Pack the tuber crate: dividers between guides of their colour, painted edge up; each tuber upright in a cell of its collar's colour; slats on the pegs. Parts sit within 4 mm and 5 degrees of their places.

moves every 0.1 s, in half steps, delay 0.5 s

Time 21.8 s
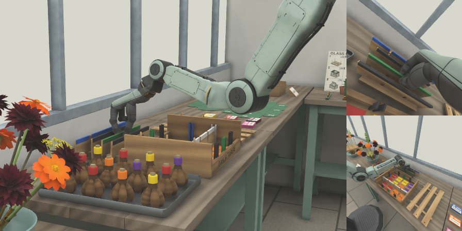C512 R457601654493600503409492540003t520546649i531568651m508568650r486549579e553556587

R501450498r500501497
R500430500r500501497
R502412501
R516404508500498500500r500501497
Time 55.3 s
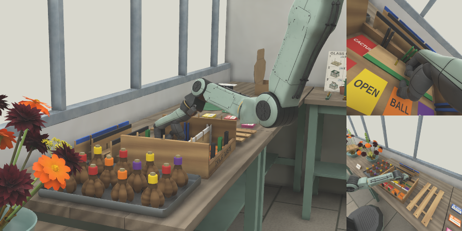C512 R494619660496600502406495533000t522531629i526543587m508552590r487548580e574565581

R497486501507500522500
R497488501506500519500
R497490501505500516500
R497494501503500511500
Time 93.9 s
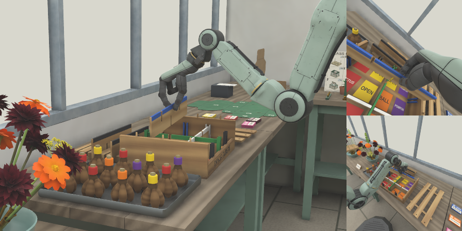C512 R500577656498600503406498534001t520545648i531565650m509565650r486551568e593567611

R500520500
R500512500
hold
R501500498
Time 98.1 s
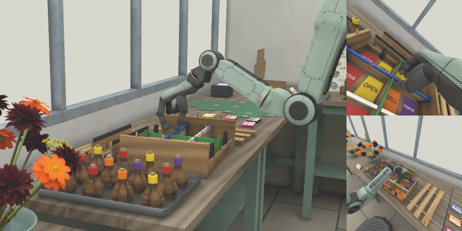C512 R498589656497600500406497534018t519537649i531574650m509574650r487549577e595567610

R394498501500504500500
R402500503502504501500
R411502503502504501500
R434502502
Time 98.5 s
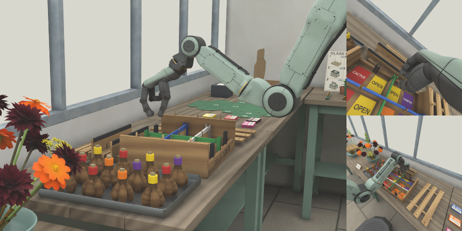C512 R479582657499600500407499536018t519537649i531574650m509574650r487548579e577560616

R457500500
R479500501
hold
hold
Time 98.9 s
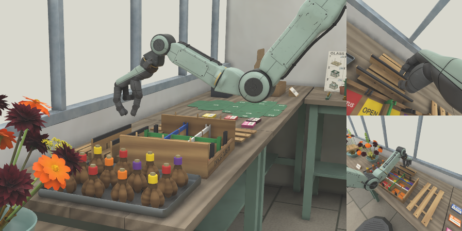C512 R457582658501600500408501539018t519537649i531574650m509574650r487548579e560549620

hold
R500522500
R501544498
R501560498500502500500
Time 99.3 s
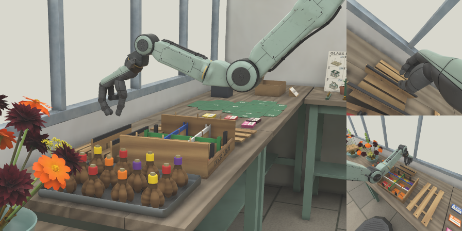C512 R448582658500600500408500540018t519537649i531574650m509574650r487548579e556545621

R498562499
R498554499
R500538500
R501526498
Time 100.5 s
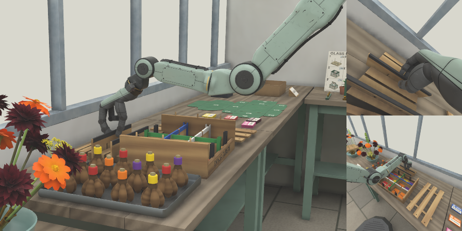C512 R448601658500600500409500540018t519537649i531574650m509574650r487548579e558547619

Rt500504500i500495500m500494500
Rt500504500i500495500m500494500
Rt500504500i500494500m500494500
Rt500501499i500499499m499498498
Rt500506498i499498499m499497498r500500499
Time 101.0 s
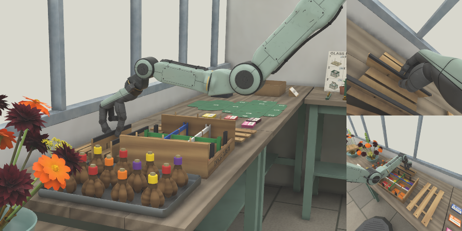C512 R448601658500600500409500540009t520542649i531570650m509569650r487548579e558548619

Rt501510497i499497498m499496497r500500496
R503498499t501510497i499496498m500495497
R503488499t501510497i499495498m500494497r500500496
R500476500r500500497
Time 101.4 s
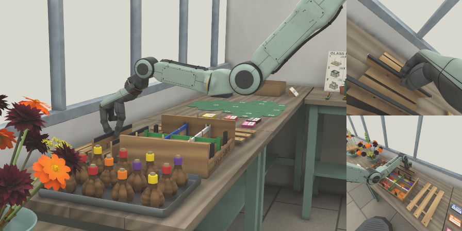C512 R448601658500600500409500540003t519543649i531565651m509565651r487548579e558547619

R500470500m499493497r500500497
R501474498r500501497
R500486500
Rr500501497
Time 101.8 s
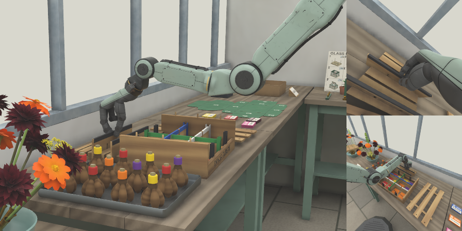C512 R448601658500600500409500540002t520545648i531566650m509566650r487548575e558548619

R500500500
Rr500501497
hold
R500492500e500492500
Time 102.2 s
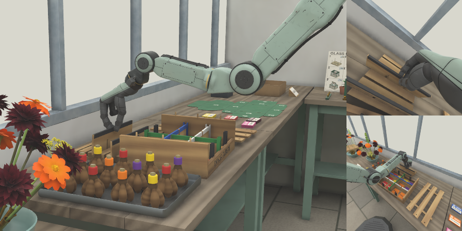C512 R448596658500600500409500540002t520545648i531565650m508565650r487549571e558547619

R500478500m500495498r500502499e500478500
R500464500e500464500
R500454500e500458500
R500444500e497456501
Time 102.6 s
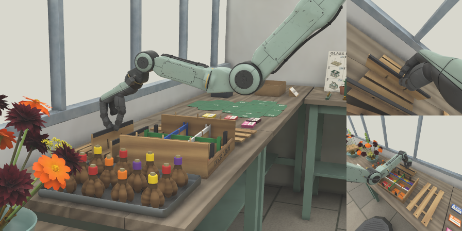C512 R448596658500600500409500540002t520545648i531565650m508565650r486550568e558547620

R500450500e499458502
R500458500e500460500
R500462500e500460500
R500460500e500460500
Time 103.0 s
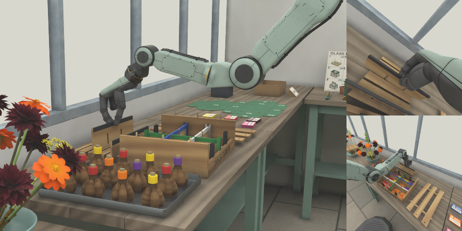C512 R448589658500600500409500540002t520545648i531565650m509565650r486552567e558541620

R501458498e500460500
R501458498e500460500
R500462500e500460500
R500462500e500460500
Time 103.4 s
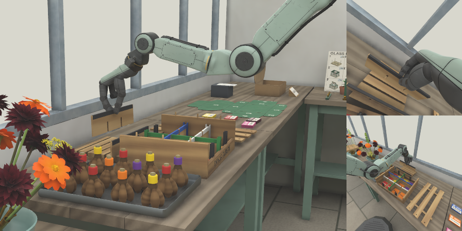C512 R448579658500600500409500540002t520545648i531565650m509565650r486552567e558532620

R500466500e500460500
R500476500e500464500
hold
hold
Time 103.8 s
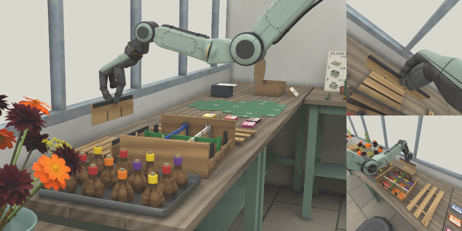C512 R448570658500600500409500540002t520545648i531565650m509565650r486552567e558523620

hold
hold
hold
R514498503500508500500
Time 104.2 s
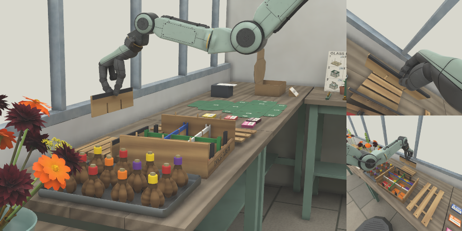C512 R448565658500600500409500540002t520545648i531565650m509565650r486552567e558516620

R529500504500516500500
R545502505500526500500
R553502507502534501500
R557504507503536499500
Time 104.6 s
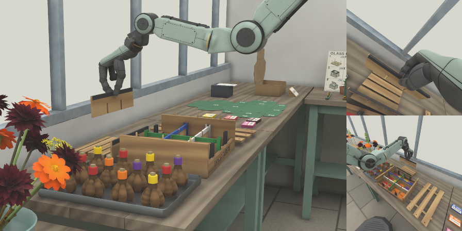C512 R448565658500600500409500540002t520545648i531565650m509565650r486552567e558516620

R559504508501538498500
R559504508501538498500
R559504508501538498500
R559504508501536498500
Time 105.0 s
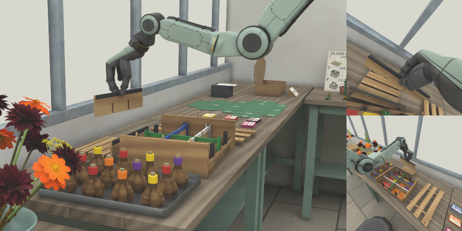C512 R457565659499600500418499557002t520545648i531565650m509565650r486552567e565522616

R558504510501536498500
R558504510501538498500
R559504508503538499500
R559504508503538499500
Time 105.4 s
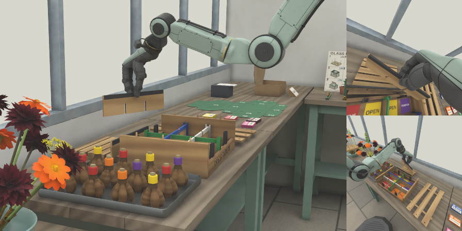C512 R470566661499600501437499578002t520545648i531565650m509565650r486552567e572527612

R561504509501538498500
R561504509501538498500
R559504508501538498500
R558504510501536498500
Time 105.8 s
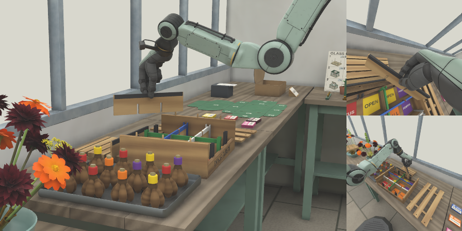C512 R483567663499600502461498592002t520545648i531565650m509565650r486552567e578531609

R558504510501536498500
R559504508500538500500
R558504510500538500500
R554514508499534497500
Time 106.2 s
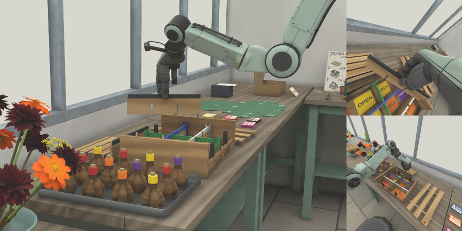C512 R496568665499600503489497599002t520545648i531565650m509565650r486552567e583533608

R548522507499530497500
R531530505501522498500
R516532504501512498500
R506520501
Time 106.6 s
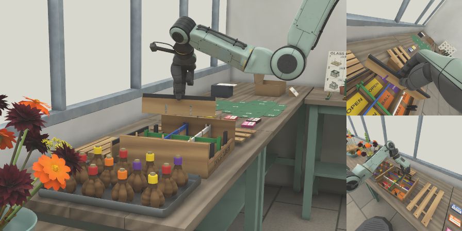C512 R509569666499600503517497599002t520545648i531565650m509565650r486552567e587534607

hold
hold
R498500499
R496504498501498498500t500510497i499496499
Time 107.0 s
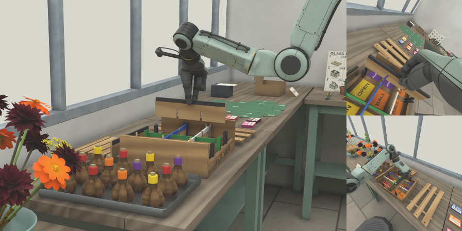C512 R516575668501600503533497594002t520545648i531565650m509565650r486552567e589535607

R496510498504498497500
R499516497504498497500
R499520497
R498518499
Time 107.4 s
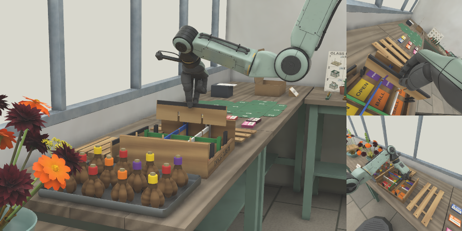C512 R516576668501600503533497594002t520545648i531565650m509565650r486552567e589535607

R500516500
R500516500
R500516500
R500516500
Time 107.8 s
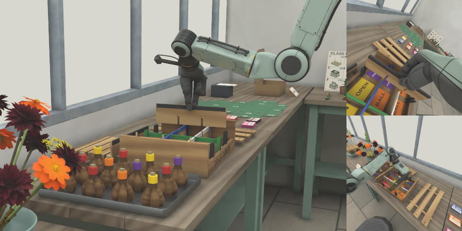C512 R516579667503600505532494595002t520545648i530566650m509565650r486552567e589535606

hold
hold
R500500500
hold
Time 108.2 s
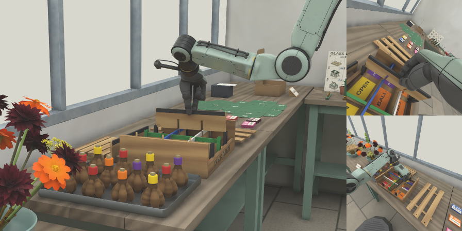C512 R515583667503600505532494595002t520545648i530566650m509565650r486552567e589535606

R501502498
R503510499501498503500
R502522501500498504500
R502526501500500504500
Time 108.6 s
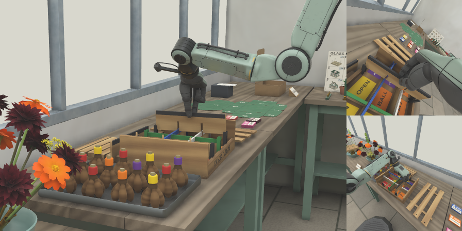C512 R515584667503600505532494595002t520544648i530565650m509565650r486552567e589535606

R502526501
R500522500
R500516500
R498516499
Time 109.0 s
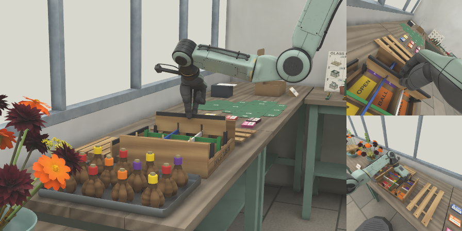C512 R516587667501600505531495595002t520544648i530566650m509565650r486552567e591536606

R500520500
R500526500
R501530498
R500526500
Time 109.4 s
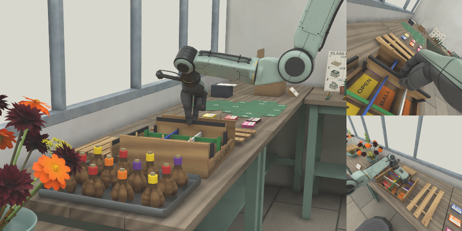C512 R516592667500600505531495595002t520544648i530565650m509565650r486552567e591536606

R500520500
R500510500
hold
hold
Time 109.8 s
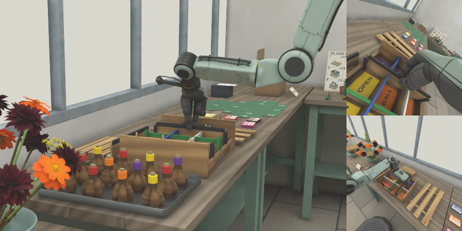C512 R516597667500600505531495595002t520545648i530565650m509565650r486552567e591536606

R500500500t500508498i500497499m499496498
R500502500t500503499i500499499m500499499
Rt500499500i500501500m500501500
hold
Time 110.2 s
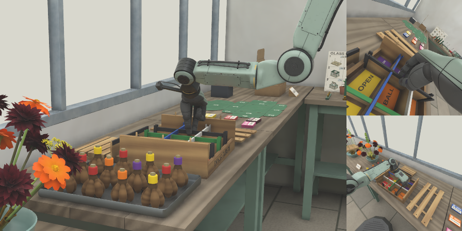C512 R516600667500600505531495595002t520545648i530565650m509565650r486552567e591536606

Rt500499500i500501500m500501500
Ri500501500m500501500
R500496500t500497500i500503500m500503500
R500490500t500494500i500507500m500508500r500498504
R501472498i500507500r500498506
R498452499t500498500r500499506
R488434496500490500500r500499507
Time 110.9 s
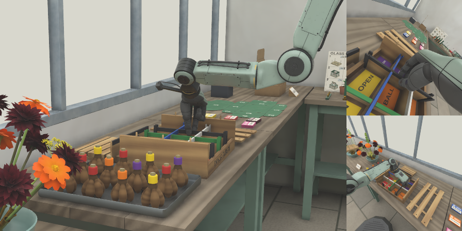C512 R516600667500600505531495595006t519542649i531567650m509567650r486552567e591536606

R479428493498480499500r500499506
R468446488499474497500m499500500r500498505
R460472486499468497500
R457490487498464499500
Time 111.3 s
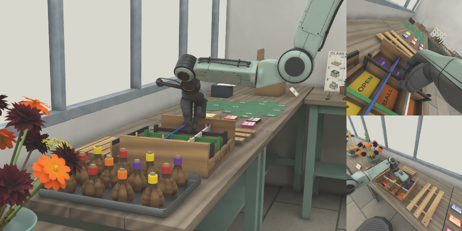C512 R516594667500600505531495595018t519537649i531574650m509574650r487550573e591536606

R457496487500464500500
R458498485500464500500
R458500485497464501500
R458500485497464501500
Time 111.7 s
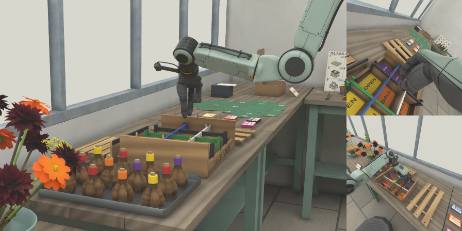C512 R509583665500600505513495599018t519538649i531575650m508575650r487548579e591536605

R457500487499464502500
R455500486499464502500
R458500485498464499500
R458500485498464499500
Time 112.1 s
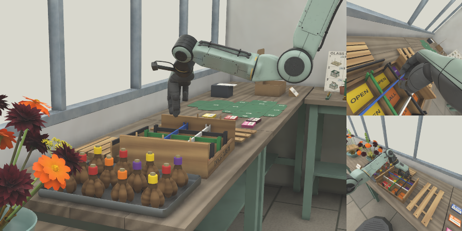C512 R500582662500600504485496599018t519538649i531575650m508575650r487548580e590536605

R458500485497466501500
R457500487499466502500
R457498487499464502500
R460500486497464501500
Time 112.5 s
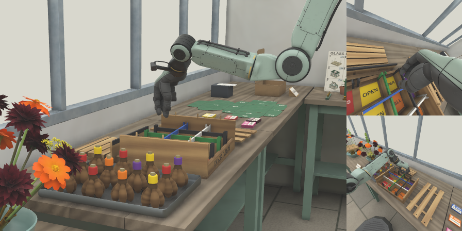C512 R490582659500600503458497591018t519538649i531575650m508575650r487548580e588535606

R459500488497464501500
R457500487498464499500
R458498485500466500500
R460498486499468502500
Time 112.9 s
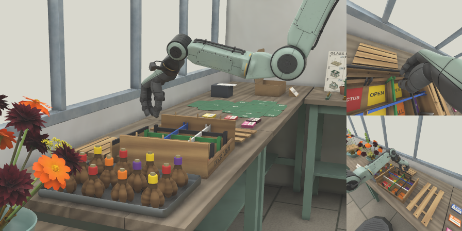C512 R480582656499600502435498576018t519538649i531575650m508575650r487548580e585534607

R466500487497470501500
R475500492497478501500
R484500496499486502500
R495500497500494500500
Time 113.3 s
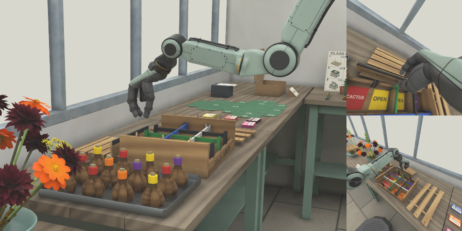C512 R471582653500600501417500556018t519538649i531575650m508575650r487548580e580531610

hold
hold
R500500500
R499504502
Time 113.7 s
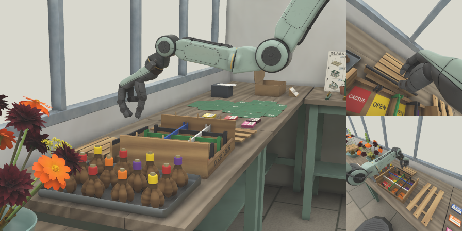C512 R465582651500600500409500541018t519538649i531575650m508575650r487548580e575529612

R497522501
R497542501
R497556501
R497560501
R499552502
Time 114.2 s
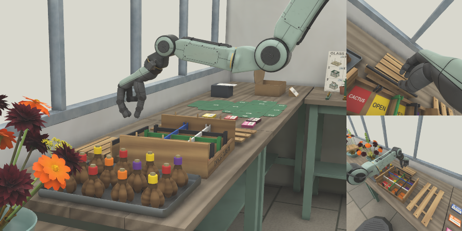C512 R465582651500600500408500540018t519538649i531575650m508575650r487548580e575529613

R500538500
R500528500
R501520498
R501510498
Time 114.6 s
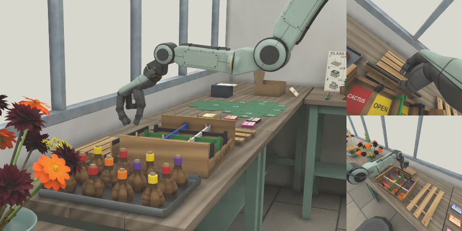C512 R464592651500600500409500540018t519538649i531575650m508575650r487548580e574528613

hold
hold
R500500500t500502500i500498500m500498500
R500502500t500505500i500495500m500494500
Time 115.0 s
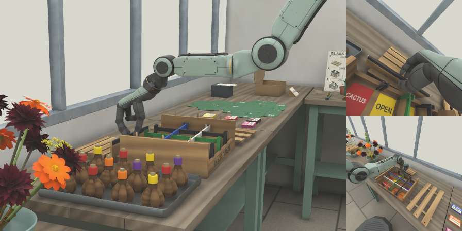C512 R464600651500600500409500540018t519538649i531575650m508575650r487548580e573527613

Rt500505500i500495500
Rt500505500i500494500m500494500
Rt500505500i500494500m500494500
Rt500504500i500494500m500494500
Rt500501500m500498499
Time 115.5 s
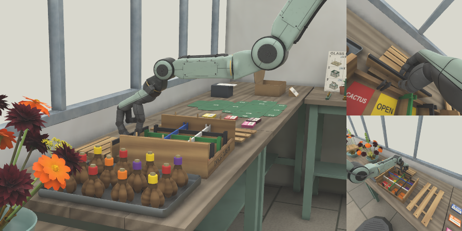C512 R464601651500600500409500540014t519540649i531573650m508572650r487548580e573527613

Rt500505498i499498499m500498498
Rt501510496i499497498m500497497r500501497
R502498501t501512496i499496498m500495498r500500496
R502486501m500495498
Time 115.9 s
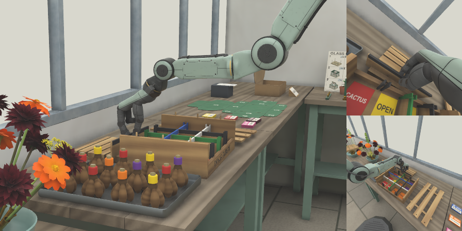C512 R464601651500600500409500540003t519544649i531566651m508566651r487548580e573527613

R500472500t501510497r500500497
R500462500r500500497
R500452500r500500497
R500430500r500501497
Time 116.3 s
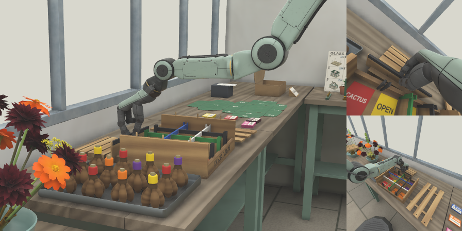C512 R464601651500600500409500540002t520545648i531566650m508566650r487549577e573527613

R500410500500498500500r500501497
R507408495500488500500
R517418489498478499500r500501497
R523442485498470499500
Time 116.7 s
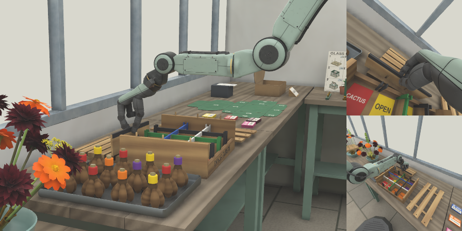C512 R464594651500600500409500540002t520545648i531566650m509566650r487548573e574528613

R527466482498466499500
R528484481500464500500r500502499
R528490481500462500500
R528496481498462499500
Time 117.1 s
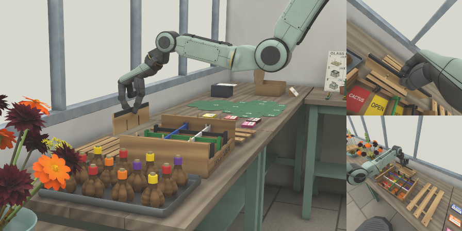C512 R466575650499600500405499533002t520545648i531566650m509566650r487550570e576529613

R528498481497464501500
R530500482497464501500
R530500482498462499500
R528500481500462500500
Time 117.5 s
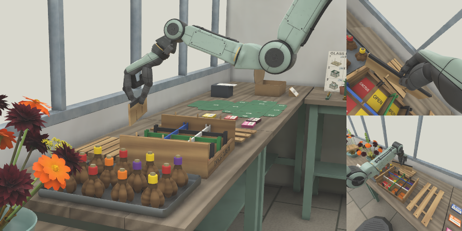C512 R472570646499600500400499506002t520545648i531566650m509566650r487552568e580531614

R528500481500464500500
R528500481498464499500
R528500481498464499500
R528502481498464499500
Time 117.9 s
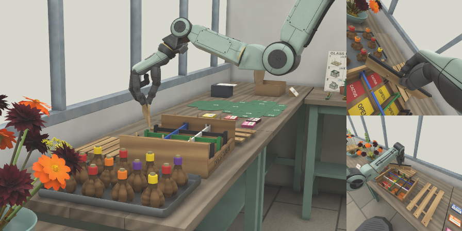C512 R479569641499600499402498478002t520545648i531566650m509566650r487552568e582531615

R530502482498464499500
R528500481498462499500
R528500481499462502500
R527500482499464502500
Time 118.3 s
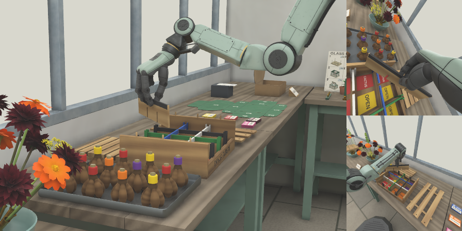C512 R485569637498600499412498452002t520545648i531566650m509566650r487552568e583532616

R528500481498464499500
R528500481499464497500
R528506481500464500500
R525512482500466500500
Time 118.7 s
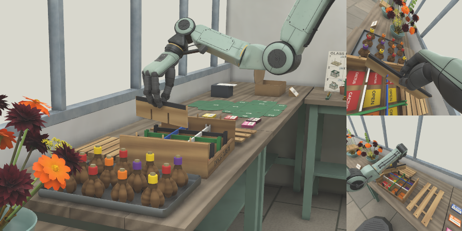C512 R491570633498600498429497429002t520545648i531566650m509566650r487552568e583531617

R524518483498470499500
R516524490498480499500
R509528496500490500500
R504518497501496498500
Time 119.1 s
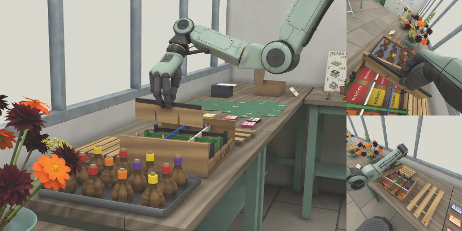C512 R497570628498600497451497413002t520545648i531566650m509566650r487552568e582531617

R501506498
R500500500500500500500
hold
hold
